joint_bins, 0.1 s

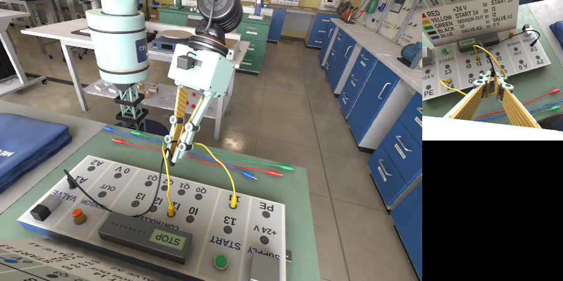R joints 44 59 81 -45 37 106, 647 -783 924, -15 -44 -88, -92 40 -5, 11. Torso joints 226. Camera 808 -1166 1279, -15 78 -61, 97 25 8

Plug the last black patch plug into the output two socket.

128 131 126 120 130 130 0 128
